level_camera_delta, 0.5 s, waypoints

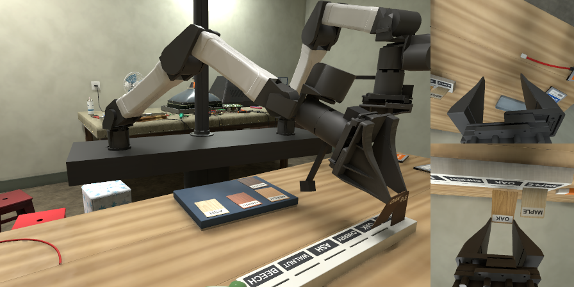R 268 166 395, 51 34 -79, 85 -3 53, 44. L 366 118 684, -1 100 2, 53 -1 85, 75. Camera 254, 0 22 98, 100 0 0

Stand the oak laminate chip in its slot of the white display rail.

R499508496499500500490 L500500500
